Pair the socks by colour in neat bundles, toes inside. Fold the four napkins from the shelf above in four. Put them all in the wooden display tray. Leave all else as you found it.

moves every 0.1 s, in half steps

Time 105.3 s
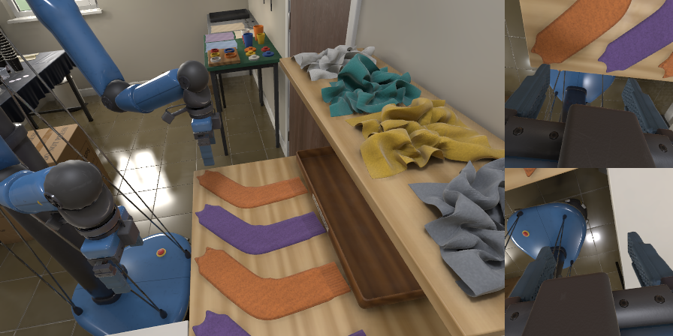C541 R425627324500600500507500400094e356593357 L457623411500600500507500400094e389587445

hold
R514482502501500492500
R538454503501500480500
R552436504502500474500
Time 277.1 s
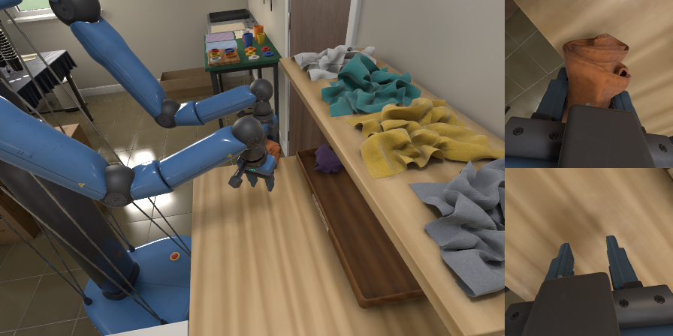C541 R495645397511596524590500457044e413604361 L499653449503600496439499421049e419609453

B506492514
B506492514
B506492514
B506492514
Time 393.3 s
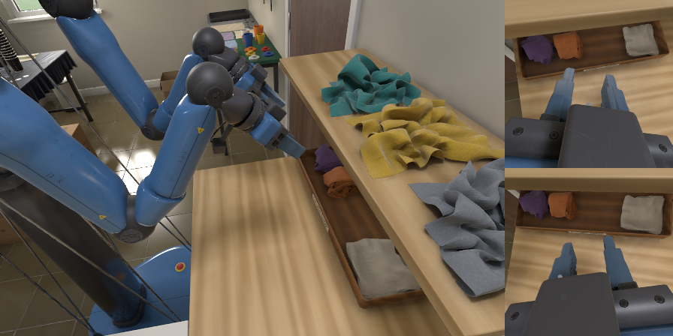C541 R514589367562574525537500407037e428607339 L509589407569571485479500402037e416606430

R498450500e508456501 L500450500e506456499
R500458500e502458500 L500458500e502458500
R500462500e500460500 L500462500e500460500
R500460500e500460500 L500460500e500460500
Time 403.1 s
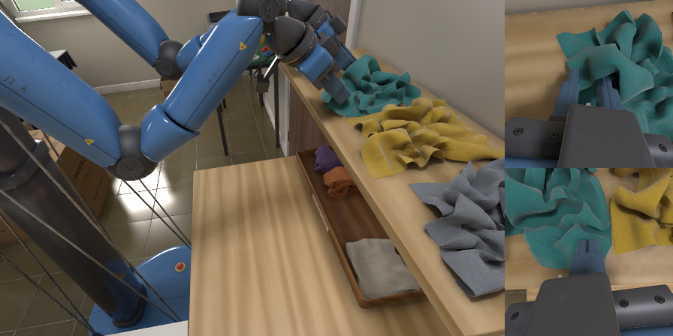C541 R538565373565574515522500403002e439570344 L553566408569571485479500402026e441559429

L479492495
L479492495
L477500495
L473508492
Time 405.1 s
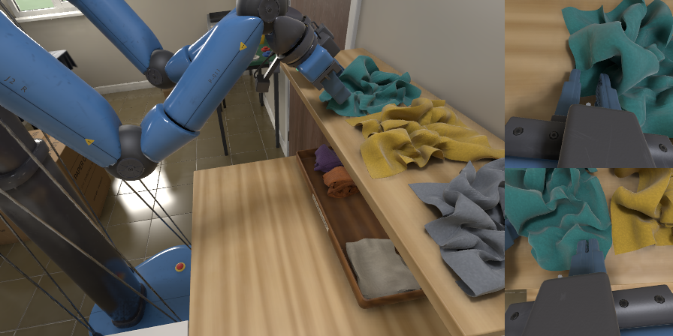C541 R538565373565574515522500403002e439570344 L546570407571571495493500400023e435564427

hold
hold
hold
L500504500500500502497
hold
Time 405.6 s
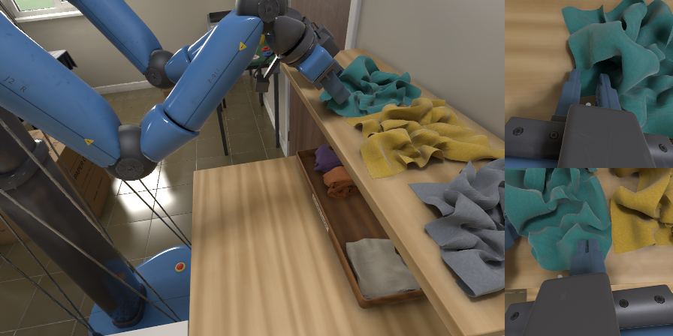C541 R538565373565574515522500403002e439570344 L546570407571571495493500400023e435564427

L500504500500500500497
hold
L500504500500500502497
hold
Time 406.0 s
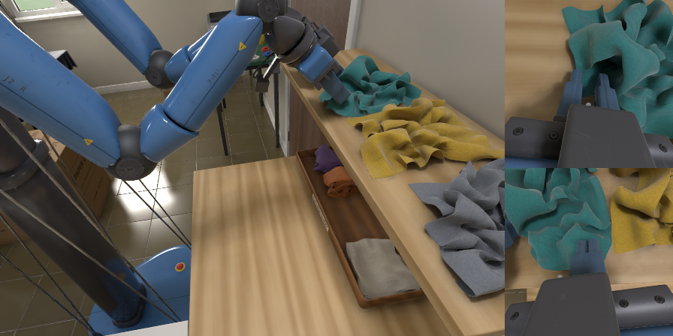C541 R538565373565574515522500403002e439570344 L546570407571571495493500400020e435564427

hold
hold
L500504500500500500497
hold
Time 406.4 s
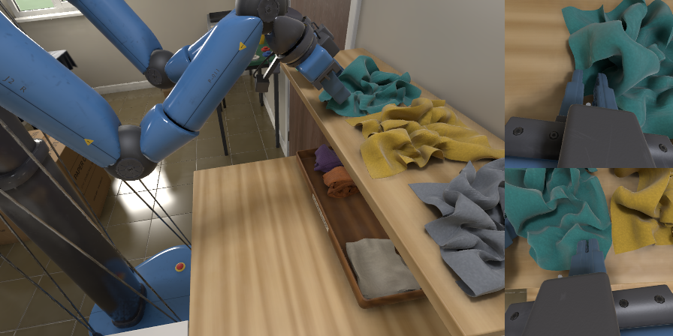C541 R538565373565574515522500403002e439570344 L546570407571571495493500400017e435564427

L500504502500500500497
hold
hold
L500504500502500502497
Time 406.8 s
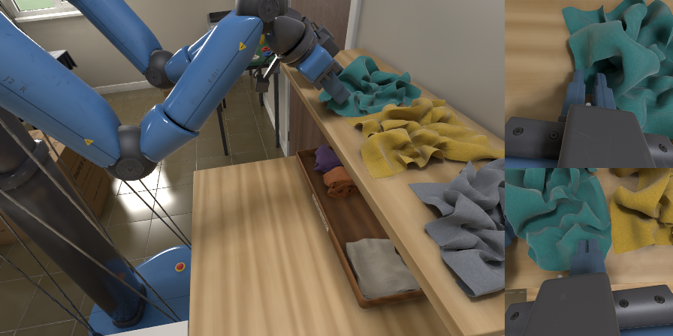C541 R538565373565574515522500403002e439570344 L546570407571570495493500400012e435564427

L500504502
hold
L500504502500500500494
L500504502500500500494
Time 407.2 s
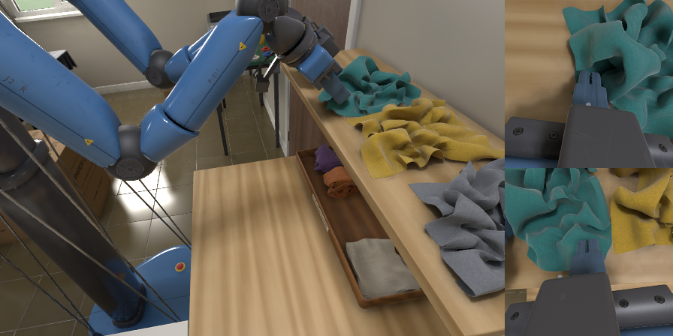C541 R538565373565574515522500403002e439570344 L546570407571570495493500400001e435564427

hold
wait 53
L496496501
L492488501
L492484501
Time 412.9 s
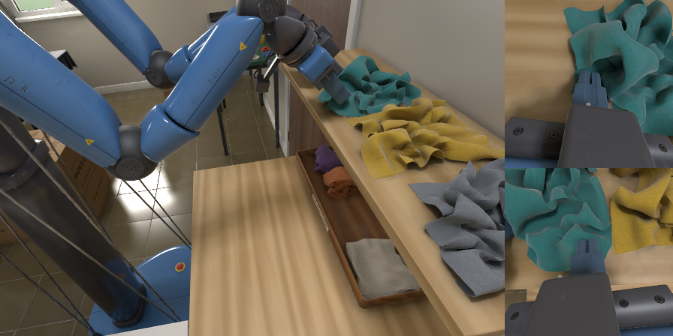C541 R538565374565574515522500403002e439570344 L545569407571571495493500400001e434564427

L492482501500500500495
L492480499
L490482499
hold
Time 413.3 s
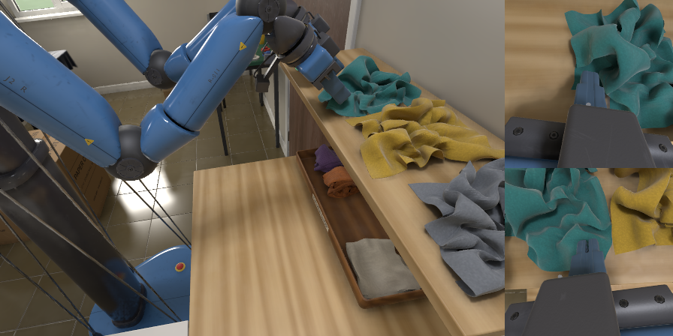C541 R538565373565574515522500403002e439570344 L543565407571570495493500400000e435564426

hold
L500500500
hold
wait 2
L502504500500498514510
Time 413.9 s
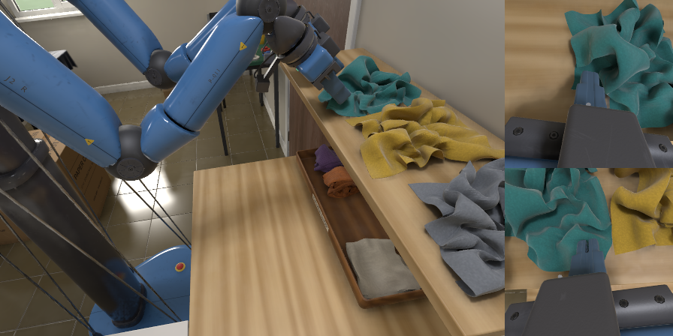C541 R538565373565574515522500403002e439570344 L543565407571571495493500400000e435564426

L506510501500496528508
L508512501501496533500
L508514501501496533511
L506512501502496531500
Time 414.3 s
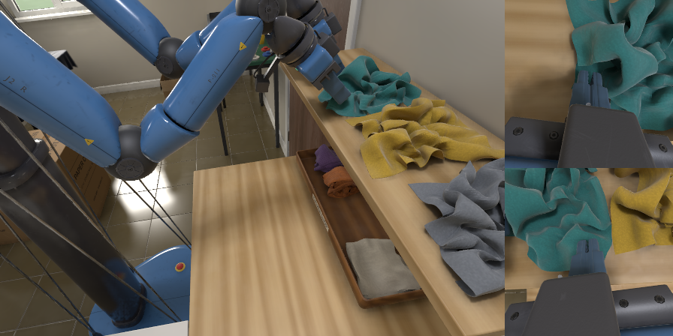C541 R538565373565574515522500403002e439570344 L545568408553585498496499400007e445555425

L504510503502496531507
L504508503501496533500
L504508501500496528500
L504508501500498516500
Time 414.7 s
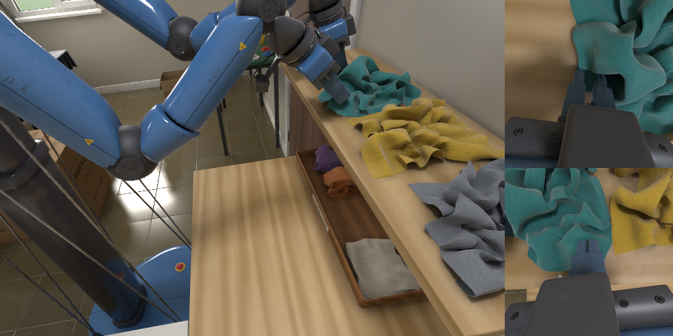C541 R538565373565574515522500403002e439570344 L546570408532595500499500400014e455545423

L504508501
L502506500500500502500
L498504500
L498502500
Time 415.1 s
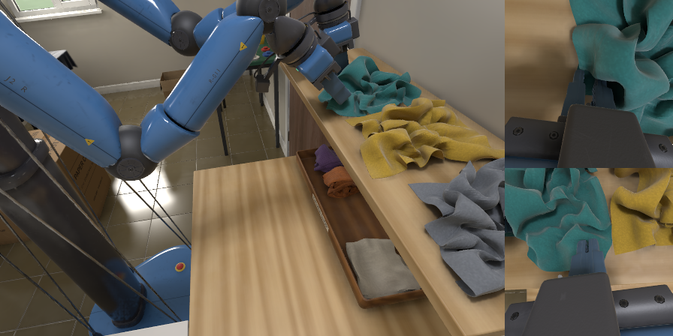C541 R538565373565574515522500403002e439570344 L547572408529596500500500400014e456543423

L498502502
R498500498 L494500513
R496500497 L488500527
R494500497 L487500531
